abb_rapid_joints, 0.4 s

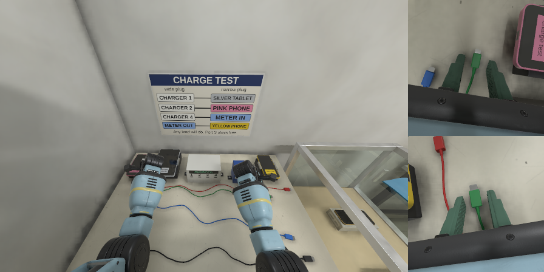R joints 35 -11 -1 73 -49 -103 90, 479 -293 16, -5 -63 -78, -100 7 0, 34. L joints 41 -10 8 68 -44 -95 78, 523 323 16, 3 52 -85, 100 -7 -1, 34. Torso joints 512. Base. Camera 107 0 632, 81 0 -59, 0 -100 0
T_ROB_R: MoveAbsJ [35.5,-11.0,-0.6,72.7,-49.2,-102.6,89.9], vmax, fine, tool0;
T_ROB_R: g_MoveTo 33.9;
T_ROB_L: MoveAbsJ [41.2,-9.5,7.8,68.3,-43.7,-94.6,78.4], vmax, fine, tool0;
T_ROB_L: g_MoveTo 33.9;
Set_torso [511.7];
Set_base [0.0,0.0,0.0];

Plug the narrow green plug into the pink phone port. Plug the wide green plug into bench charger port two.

T_ROB_R: MoveAbsJ [35.5,-10.9,-0.6,72.7,-49.2,-102.6,89.9], vmax, fine, tool0;
T_ROB_R: g_MoveTo 0.0;
T_ROB_L: MoveAbsJ [41.1,-9.5,7.8,68.5,-43.6,-94.5,78.3], vmax, fine, tool0;
T_ROB_L: g_MoveTo 0.2;
Set_base [0.1,0.0,0.0];
